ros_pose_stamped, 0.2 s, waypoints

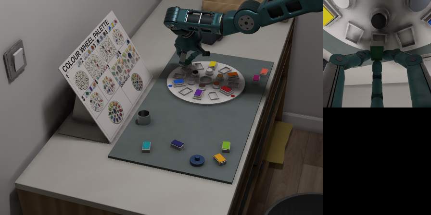R 634 -118 63, 24 -27 -93, 84 53 6, 16, tips 0 -21 152, 17 10 152, -7 4 147. Base. Camera 104 1583 1121, 28 -76 -58, -94 -33 -3
pose: {position: {x: 0.6338, y: -0.1184, z: 0.0635}, orientation: {x: 0.480, y: 0.858, z: -0.061, w: 0.175}}
gripper: {position: 0.0164}
thumb: {thumb_x: 0.0000, thumb_y: -0.0210, thumb_z: 0.1521}
index: {index_x: 0.0173, index_y: 0.0100, index_z: 0.1515}
middle: {middle_x: -0.0075, middle_y: 0.0043, middle_z: 0.1473}
base: {forward: 0.0000, left: 0.0000, turn_left: 0.000}

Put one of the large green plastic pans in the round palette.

pose: {position: {x: 0.6339, y: -0.1183, z: 0.0574}, orientation: {x: 0.474, y: 0.861, z: -0.058, w: 0.175}}
gripper: {position: 0.0019}
thumb: {thumb_x: 0.0000, thumb_y: -0.0131, thumb_z: 0.1491}
index: {index_x: 0.0068, index_y: 0.0043, index_z: 0.1467}
middle: {middle_x: -0.0067, middle_y: 0.0054, middle_z: 0.1477}
base: {forward: 0.0001, left: 0.0000, turn_left: 0.000}
